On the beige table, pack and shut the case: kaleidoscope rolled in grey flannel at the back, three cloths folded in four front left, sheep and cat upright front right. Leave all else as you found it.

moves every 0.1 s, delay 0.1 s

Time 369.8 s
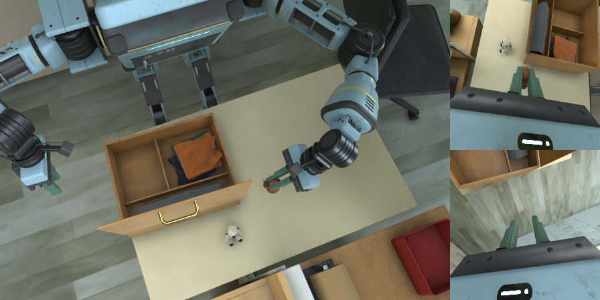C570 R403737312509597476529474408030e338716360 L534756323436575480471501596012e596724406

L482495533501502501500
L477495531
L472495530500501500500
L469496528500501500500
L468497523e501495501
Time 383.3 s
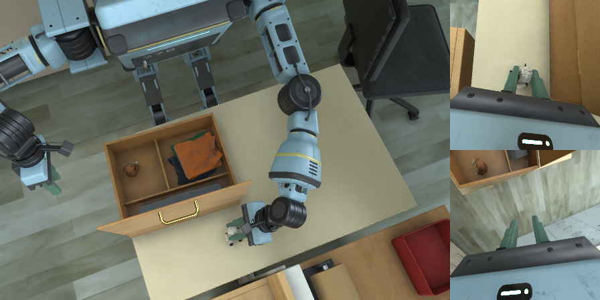C570 R403737312509597476529474408030e338716360 L509790292434574488482500598026e554738374

hold
L500500500500500500497
hold
hold
hold
L500500500500500500497
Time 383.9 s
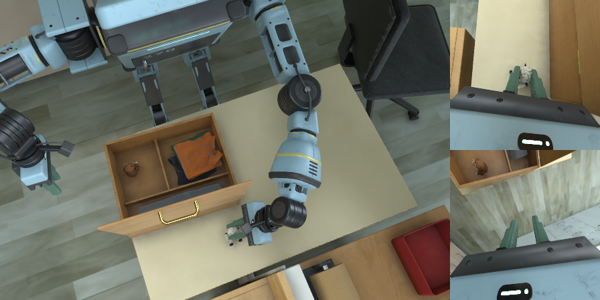C570 R403737312509597476529474408030e338716360 L509790292434574488482500598022e554738374

L500500500500500500496
hold
hold
L503493500
L506484500
L513476501
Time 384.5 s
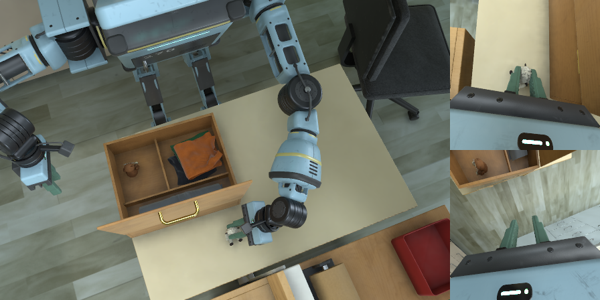C570 R403737312509597476529474408030e338716360 L509788292434574488482500598019e556737375

L518473502
L523472504e518483505
L526473506
L530476508
L530479511
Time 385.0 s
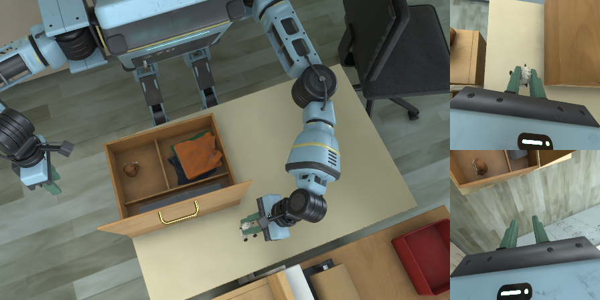C570 R403737312509597476529474408030e338716360 L521773294434574488482500598019e566729378

L532479512
L530481513
L525484513501499500500
L519485514e520491514
L511487521e525492520
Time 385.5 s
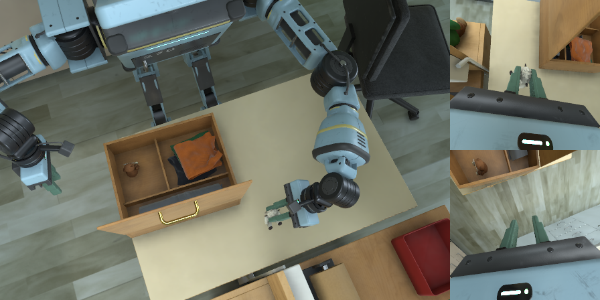C570 R403737312509597476529474408030e338716360 L537763301434574488481500598019e578725386

L504488530501500501500e529496526
L499488537501499501500e531498531
L495490541e530498535
L492492540e525498532
L488494537501499501500e520498528
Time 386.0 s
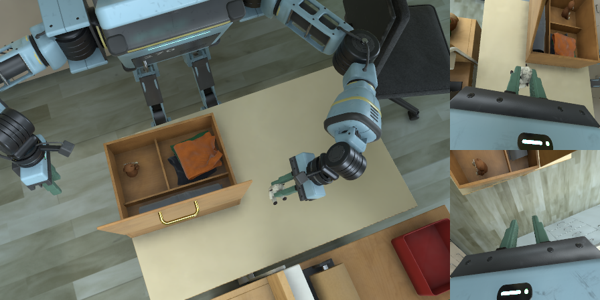C570 R403737312509597476529474408030e338716360 L537756320434574487480499598019e594723403

L482495533
L477496531
L472497528501499500500
L470497525
L469498520500499501500e501495502
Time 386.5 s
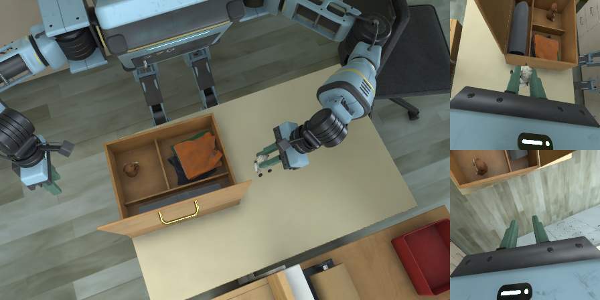C570 R403737312509597476529474408030e338716360 L525754337435574487478498597019e599723411

L469499515
L469500511501500501500
L468501507501500500500
L465501503
L462501500e486495478
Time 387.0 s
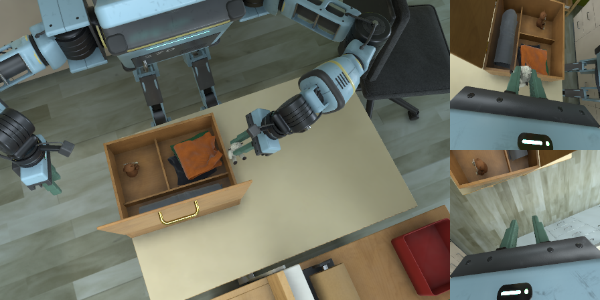C570 R403737312509597476529474408030e338716360 L507754343434574487477497597019e595721405

L462502498500499500500e483494476
L462503497e481496476
L462503496e479497476
L462504495e476497475
L463504493e474498475
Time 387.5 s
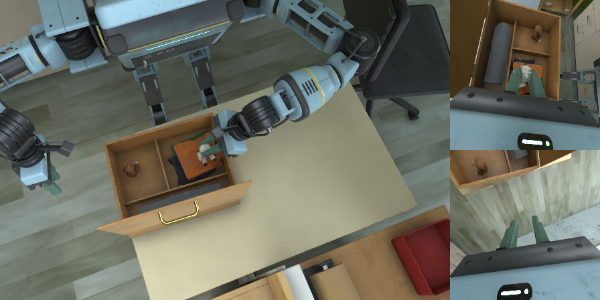C570 R403737312509597476529474408030e338716360 L486756342434574486476497597019e584719391

L463505492e474499477
L463506492e472499478
L463506492e471500479
L465508492e471502481
L468510492e473503484
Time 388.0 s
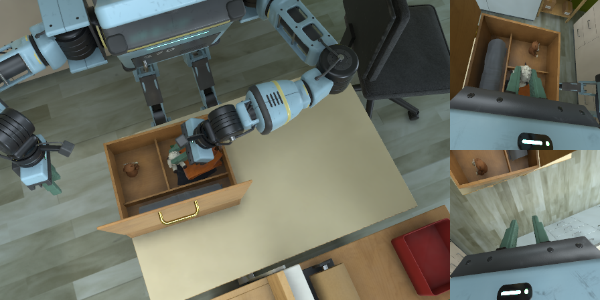C570 R403737312509597476529474408030e338716360 L465759337434574487476496597019e568719379

L472512492e475505487
L476518494e477508489
L479524495
L482530496
L487527497
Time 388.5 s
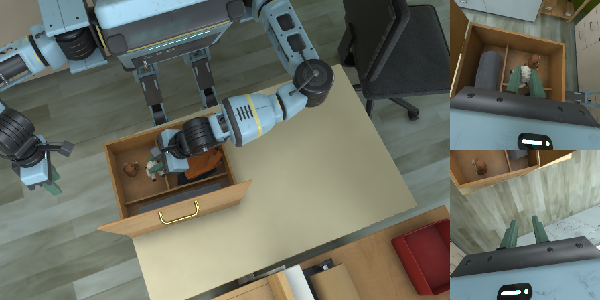C570 R403737312509597476529474408030e338716360 L451769333434574487476496597019e556724373

L491521498
L496511498
L499504500
hold
hold
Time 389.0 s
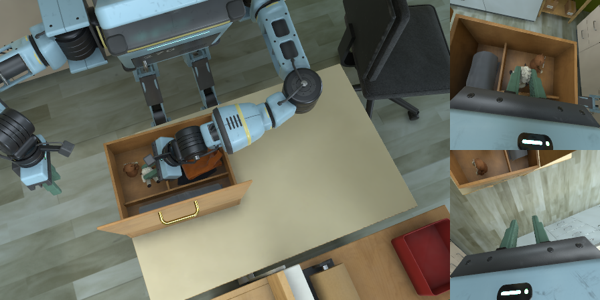C570 R403737312509597476529474408030e338716360 L448777332434574486476496597019e554728372

L499505500
L497510501
L497515501e496505499
L498516499
L498515499
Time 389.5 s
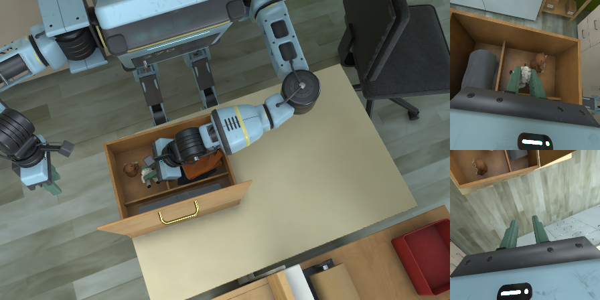C570 R403737312509597476529474408030e338716360 L447782333434574486476496597019e552731372

L499513500
L500510501
L500507500
L500505500
L500503500
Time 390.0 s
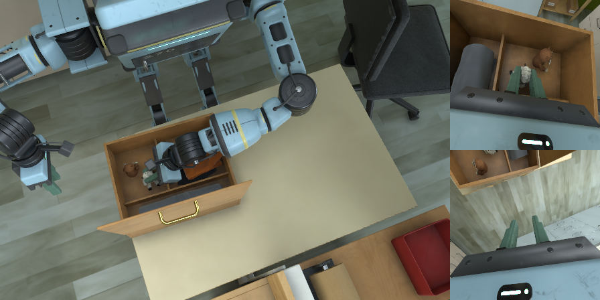C570 R403737312509597476529474408030e338716360 L446787332434574486475496597019e551734372

L500502500
hold
hold
hold
L500500500500500500509
hold
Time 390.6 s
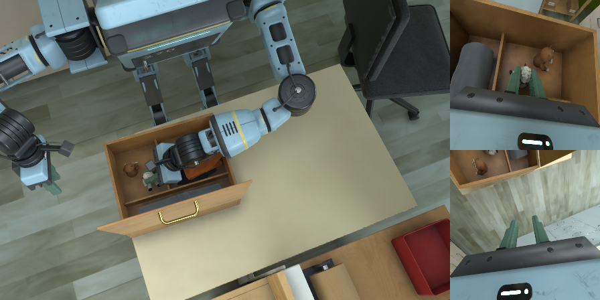C570 R403737312509597476529474408030e338716360 L446788332434574486475496597019e551734372

hold
hold
L500500500500500500508
hold
hold
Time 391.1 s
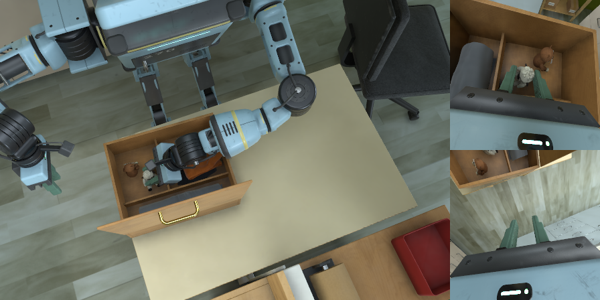C570 R403737312509597476529474408030e338716360 L447788332434574486475496597036e551734372

hold
L500500500500500500508
hold
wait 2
L502498501
L505494501
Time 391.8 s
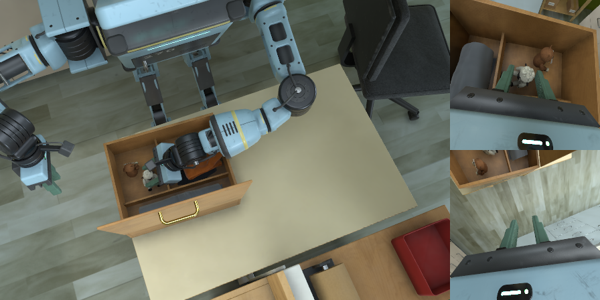C570 R403737312509597476529474408030e338716360 L447788333434574486476496597044e552734373

L509489501
L513483502
L518475504e519483505
L522467504e523478507
L525462505e526478510
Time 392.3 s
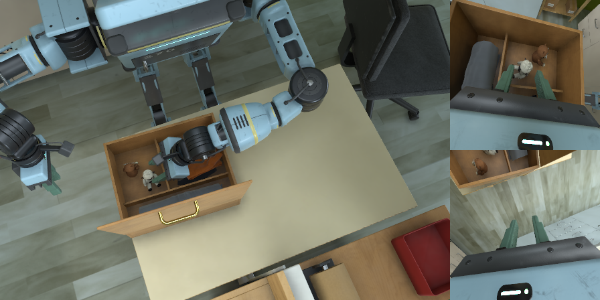C570 R403737312509597476529474408030e338716360 L455776334434574486475497597044e560727375

L528460506e526479512
L526462505e525481513
L522469504e519485511
L515479503
L506491501
